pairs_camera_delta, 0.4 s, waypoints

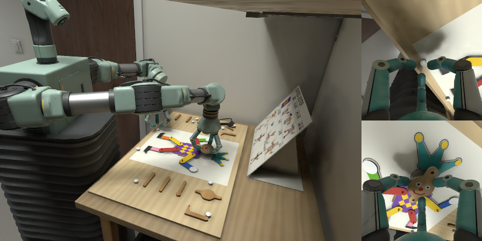R 109 118 931, -3 90 43, -41 38 -83, 50, tips 0 -35 136, 28 16 135, -28 17 135. L -114 25 1109, -3 90 43, 93 18 -31, 26, tips 0 21 132, 18 -11 133, -18 -11 133. Base. Camera 547, 4 -90 -44

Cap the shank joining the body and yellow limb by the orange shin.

R: position x=-1 y=+1 z=-3 grip=-15 thumb thumb_x=+0 thumb_y=+5 thumb_z=-1 index index_x=-3 index_y=-3 index_z=-2 middle middle_x=+4 middle_y=-3 middle_z=-2 | L: position x=+1 y=+2 z=-2 rotation rx=-0.1 ry=+0.0 rz=+0.1 thumb thumb_x=+0 thumb_y=+0 thumb_z=+0 index index_x=+0 index_y=+0 index_z=+0 middle middle_x=+0 middle_y=+0 middle_z=+0 | base forward=+0 left=+0 turn_left=+0.0
